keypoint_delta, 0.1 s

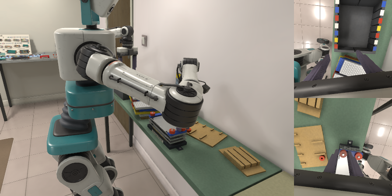R 162 415 719, 0 100 0, -89 0 -46, 30. L -117 323 1230, 0 100 0, 77 0 64, 91. Base. Camera 500, 1 37 93, 100 -2 0

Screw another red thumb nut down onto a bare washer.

R499500499486500518517500482 L500500500 B500500500
